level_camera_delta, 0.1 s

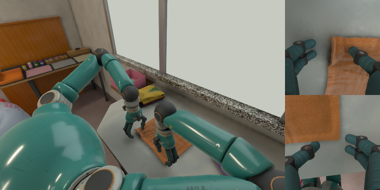R 48 544 351, -1 100 0, 52 0 -85, 46, tips 0 -32 145, 12 31 147, -12 31 147. L -75 571 515, 1 100 1, 77 -2 64, 60, tips 0 39 145, 12 -38 147, -12 -38 147. Base. Camera 598, -4 56 83, 100 8 0

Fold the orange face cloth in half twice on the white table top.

R500498500500518500498t500501500i500499500m500499500 L501496500499500501501t500500500i500500500m500500500 B500500500
